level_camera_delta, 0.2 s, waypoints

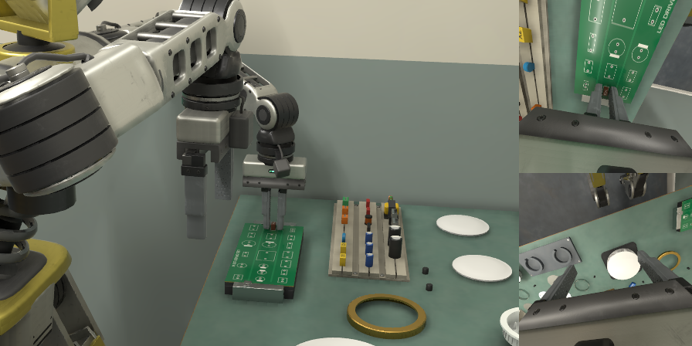R -49 341 850, 0 100 0, 20 0 98, 110. L 37 572 1359, 0 100 0, -99 0 12, 14. Base. Camera 1411, 1 33 94, 100 -2 0

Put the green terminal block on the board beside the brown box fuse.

R500500500 L501485501501501499500 B500500500
